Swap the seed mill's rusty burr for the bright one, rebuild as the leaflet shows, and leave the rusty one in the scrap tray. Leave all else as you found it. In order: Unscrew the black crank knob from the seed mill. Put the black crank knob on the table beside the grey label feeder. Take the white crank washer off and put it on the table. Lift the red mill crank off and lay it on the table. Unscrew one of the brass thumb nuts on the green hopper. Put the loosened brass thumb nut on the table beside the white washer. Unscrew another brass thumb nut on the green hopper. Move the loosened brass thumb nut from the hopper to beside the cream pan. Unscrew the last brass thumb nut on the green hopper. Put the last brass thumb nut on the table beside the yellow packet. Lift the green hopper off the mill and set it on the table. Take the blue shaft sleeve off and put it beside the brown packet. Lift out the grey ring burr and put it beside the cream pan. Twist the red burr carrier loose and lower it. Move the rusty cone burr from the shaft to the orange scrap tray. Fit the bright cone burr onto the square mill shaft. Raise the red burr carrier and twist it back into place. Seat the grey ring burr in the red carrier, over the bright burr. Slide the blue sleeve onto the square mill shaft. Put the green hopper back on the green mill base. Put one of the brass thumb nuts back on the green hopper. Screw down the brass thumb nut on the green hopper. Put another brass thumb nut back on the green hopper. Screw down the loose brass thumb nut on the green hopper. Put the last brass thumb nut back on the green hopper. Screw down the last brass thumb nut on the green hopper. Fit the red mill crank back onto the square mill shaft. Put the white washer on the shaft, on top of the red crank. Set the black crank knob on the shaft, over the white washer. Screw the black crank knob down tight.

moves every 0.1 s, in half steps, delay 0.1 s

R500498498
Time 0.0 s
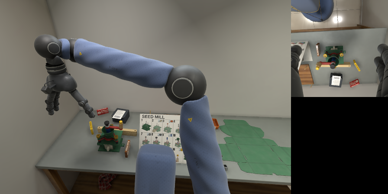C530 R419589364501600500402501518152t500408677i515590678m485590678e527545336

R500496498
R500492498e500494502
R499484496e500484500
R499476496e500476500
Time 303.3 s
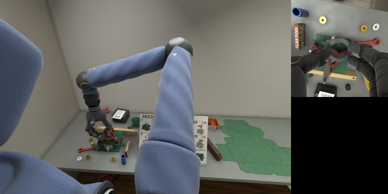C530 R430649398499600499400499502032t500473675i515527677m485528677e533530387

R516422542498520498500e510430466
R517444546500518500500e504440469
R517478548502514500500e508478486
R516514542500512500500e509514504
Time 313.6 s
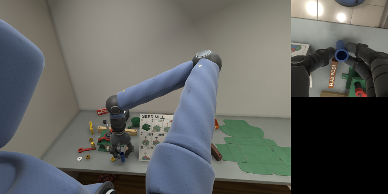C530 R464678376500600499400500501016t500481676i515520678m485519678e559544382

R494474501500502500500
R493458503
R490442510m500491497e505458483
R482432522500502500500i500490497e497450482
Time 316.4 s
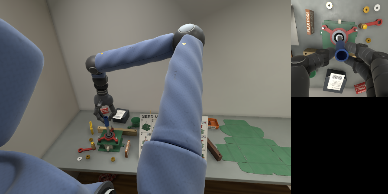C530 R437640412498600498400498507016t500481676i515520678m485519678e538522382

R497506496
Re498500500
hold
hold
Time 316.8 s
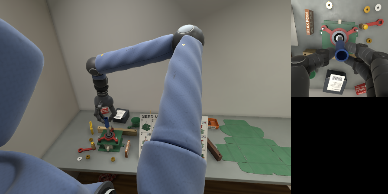C530 R437641412498600498400498507016t500481676i515520678m485519678e537521382

R498498498
R498500498
R498508498
R498520498
R498536498
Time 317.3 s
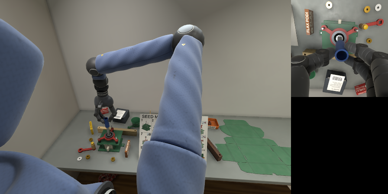C530 R437643412498600498400498507016t500481676i515520678m485519678e537523382

R498548498
R498548498
R498542498e496526513
R498532498
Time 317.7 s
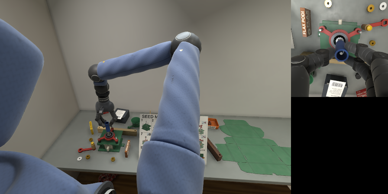C530 R437653412498600498400498507016t500481676i515520678m485519678e536530386

R498524498
R498516498
R498512498
R498508498
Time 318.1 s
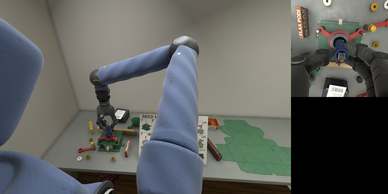C530 R437658412498600498400498507016t500481676i515520678m485519678e536533387

R496506499
hold
R498500498
hold
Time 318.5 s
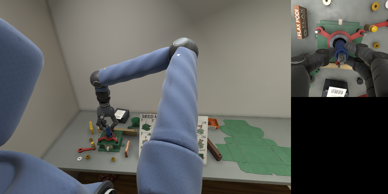C530 R437660412498600498400498507016t500481676i515520678m485519678e536533387

hold
Rt500508497i500492497m500494498
Rt500503499i500497499m500498499
Rt500499500i500501500m500501500
Rt500498500i500502500m500502500
Rt500497500i500503500m500503500
Rt500496500i500504500m500504500
Rt500487500i500513500m500513500
Rt500480500i500519500m500520500
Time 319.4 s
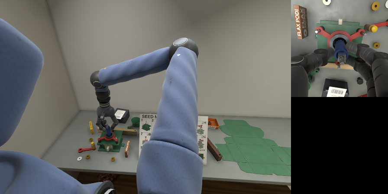C530 R437660412497600498400498507024t500476677i515524678m485523678e536534387

Rt500475500i500524500m500525500
Rt500476500i500523500m500524500
hold
hold
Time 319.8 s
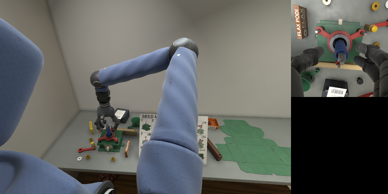C530 R437660412497600498400498507077t500449677i515549679m485549678e536534387

hold
hold
R498496498
R498492498
R498486498
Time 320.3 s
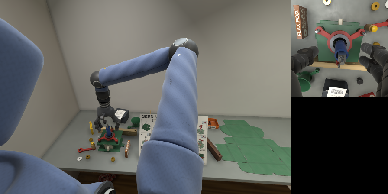C530 R437660412497600498400498507088t500444677i515554678m485555678e536533387

R498476498
R498464498
R498446498e503466485
R500434500e505460481
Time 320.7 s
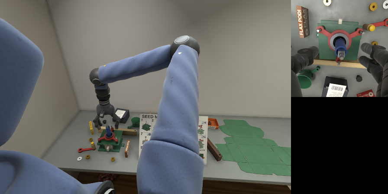C530 R437653412497600498400497507088t500444677i515554678m485555678e537528385

R508438509e508464480
R519454523e512478486
R532480541500498498500e517496493
R545508555e518512499
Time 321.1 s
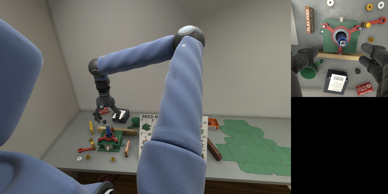C530 R440642416498600499400498507088t500444677i515554678m485555678e540522381

R550532560500498498500e519524505
R553546563e516532509
R553550565502498498500e514534512
R553550563e512536512
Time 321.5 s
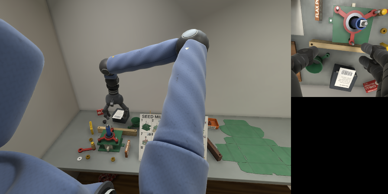C530 R452650430498600498400499505088t500444677i515554678m485555678e543528383

R554552561502498498500e512538512
R555554563e508538513
R553552563504498497500
R553550563
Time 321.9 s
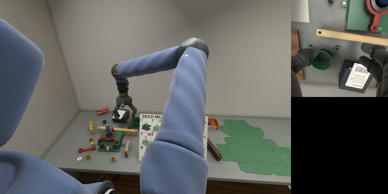C530 R464662445499600497400499504088t500444677i515554678m485555678e545536385

R547546556504498497500
R539540548
R531530535502498500500
R521520527502498500500
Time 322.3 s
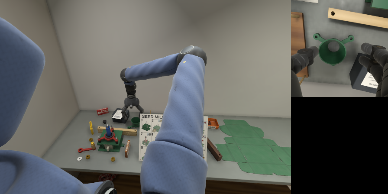C530 R475673457500600498400500502088t500444677i515554678m485555678e546543387

R514512518e491508506
R506508509e491508506
R503500504
hold
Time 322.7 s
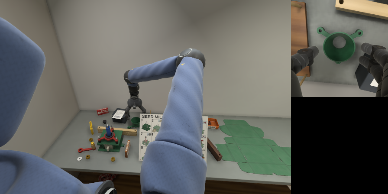C530 R478675461500600499400500501088t500444677i515554678m485555678e545544388

hold
hold
R496510499
R496522499
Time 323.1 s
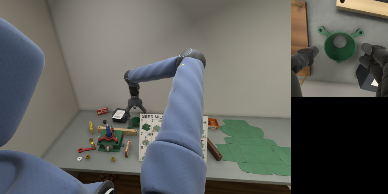C530 R478676461500600499400500501088t500444677i515554678m485555678e545544388

R498532498
R500534500
R500528498
R498518498
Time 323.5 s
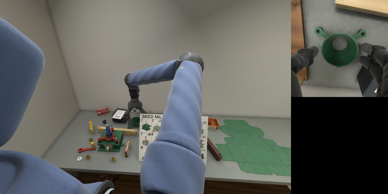C530 R478683461500600499400500501088t500444677i515554678m485555678e545550390

R498506498
hold
hold
hold
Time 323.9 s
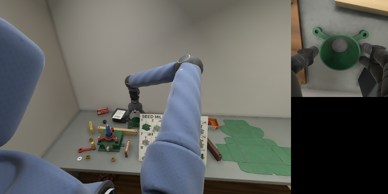C530 R478685461500600499400500501088t500444677i515554678m485555678e545550390

R498498498t500504500i500496500m500496500
Rt500505500m500495500
Ri500495500m500495500
Rt500505500i500495500m500495500
Rt500505500i500495500m500495500
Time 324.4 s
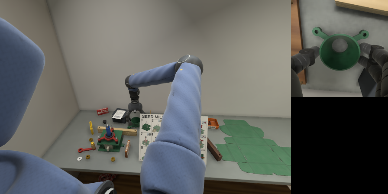C530 R478685461500600499400500501078t500449677i515550678m485550678e545550390

Rt500505500i500495500m500495500
Rt500499500i500495500m500495500
Ri500500499m500495500
Rt500503500i500498500m500498500
Rt500510498i500496499m500497499
Rt500514498i500491499m500492499
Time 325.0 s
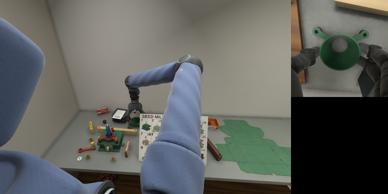C530 R478685461500600499400500501072t500450677i515546678m485545678e545550390

Rt500513498i500491499m500491499
Rt500512499i500489499m500489499
R498492498
R498486498
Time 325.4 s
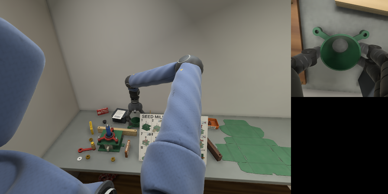C530 R478685461500600499400500501069t500453676i515545678m485545678e545550390

R498478498
R497474496e492486500
R497470496
R498472498
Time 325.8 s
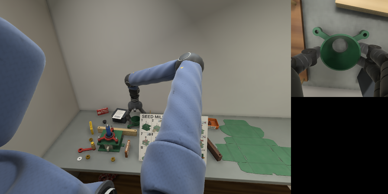C530 R478680461500600499400500501069t500453677i515545678m485545678e545547389

hold
R498492500
hold
hold
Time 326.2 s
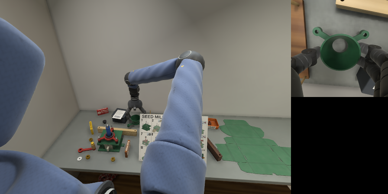C530 R478679461500600499400500501069t500453677i515545678m485545678e545546389

R495484495
R492470489
R487452484
R479438477
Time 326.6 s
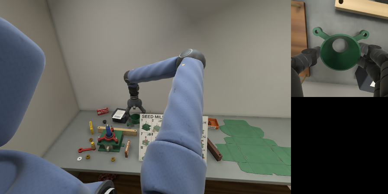C530 R477673459500600499400500501069t500453677i515545678m485545678e546542387

R467428464500502498500e492460489
R454424450e490454488
R446422441498502500500e491456485
R446426439e491460485
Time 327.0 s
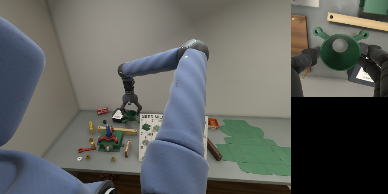C530 R468657449501600499400501503069t500453677i515545678m485545678e545532384

R446426439e489460486
R445426437498502500500e488462488
R443426437e485460487
R443428437e483462487
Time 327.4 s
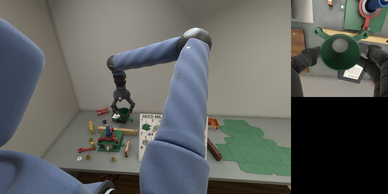C530 R456642436501600500400501504069t500453677i515545678m485545678e543522380

R441434434498502500500e482466489
R441446434e470454483
R438472430e460452483
R436496431498502500500e463476497
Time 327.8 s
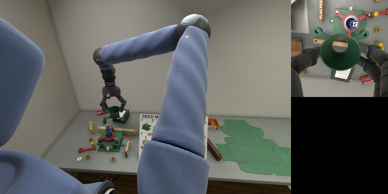C530 R444631421501600499400501505069t500453677i515545678m485545678e537511376

R449520445
R467542466
R485562483
R495570493e495546527
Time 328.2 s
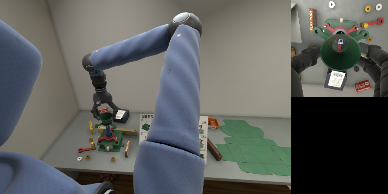C530 R436640413501600499400501506069t500453677i515545678m485545678e532515380

R495562497e496540523
R495544497e497532517
R497528496e500520510
R497516496e501516508
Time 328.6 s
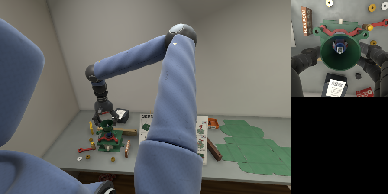C530 R436652412501600498400501506069t500453677i515545678m485545678e531522384

R498506498
hold
hold
R498496498502500500500
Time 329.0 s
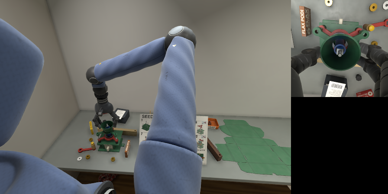C530 R436653413500600498400501506069t500453677i515545678m485545678e531523384

hold
hold
R499500496
R499506496
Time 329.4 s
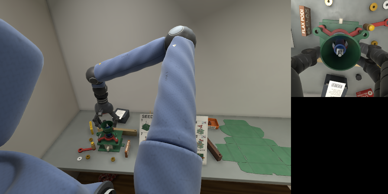C530 R436654412501600499400501506069t500453677i515545678m485545678e531523384

R500506498
R498504498
R498502498
R498502498
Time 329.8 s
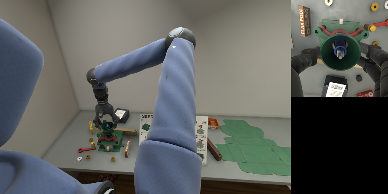C530 R436655412501600499400501506069t500453677i515545678m485545678e531524385

hold
hold
hold
R498504498
R498514498
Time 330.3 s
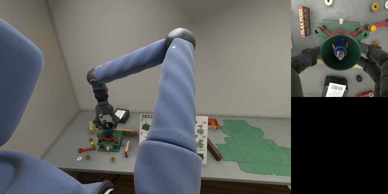C530 R436656412501600499400501506069t500453677i515545678m485545678e531525385

R498518498
R500516498
R500510498
R498508498
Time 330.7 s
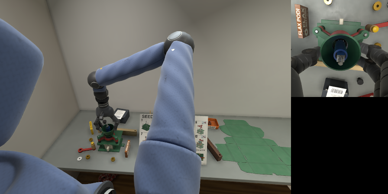C530 R436661412500600499400500506069t500453677i515545678m485544678e531528386

R498506498
R498504498
hold
hold
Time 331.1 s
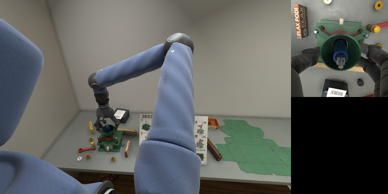C530 R436662412500600499400500506069t500453677i515545678m485544678e531529387

R498500498t500509499i500492499m500492499
Rt500503500i500497500m500497500
R498498498t500499500i500501500m500501500
Rt500498500i500502500m500502500
Rt500497500i500504500m500504500
Rt500496500i500504500m500505500
Rt500493500i500507500m500507500
Rt500495500i500505500
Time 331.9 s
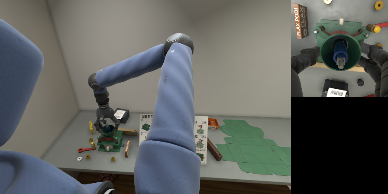C530 R436662412500600499400501506077t500449677i515549678m485549678e531529387

hold
hold
hold
R498494498
R498492498
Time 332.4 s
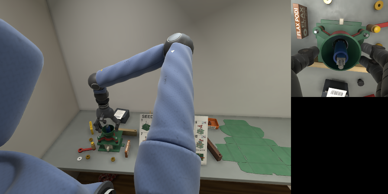C530 R436662412501600499400501506085t500445677i515553678m485553678e531529387

R498486498e501492496
R498480498e503490495
R498474498e505486493
R498472498e505484493
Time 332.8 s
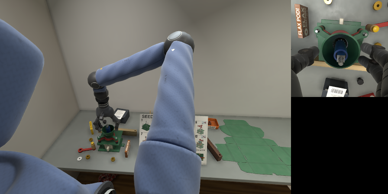C530 R436659412500600499400500506085t500445677i515553678m485553678e531526386

R498480498e503492495
Re502500500
hold
hold
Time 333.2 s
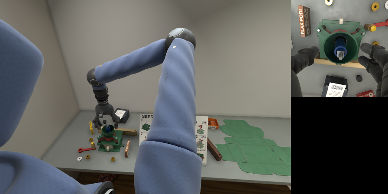C530 R436656412500600499400500506085t500445677i515553678m485553678e531524385

R497486496t500508500i500492500m500492500
R495472497t500512500i500488500m500488500
R492454500t500512500i500488500m500488500
R484440501t500512500i500488500m500488500e495468485
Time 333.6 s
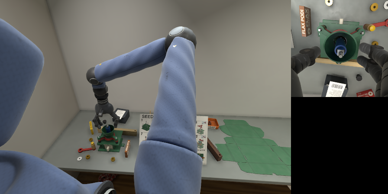C530 R436652412501600499400501506069t500453677i515545678m485545678e531521383

R466444504t500512500i500488500m500488500e476470490
R445458510500498500500t500504500i500497500m500498500e455482500
R422482517t500511497i500491498m500491498e433498513
R410506519500498500500t500504500i500496500m500496500e417514522
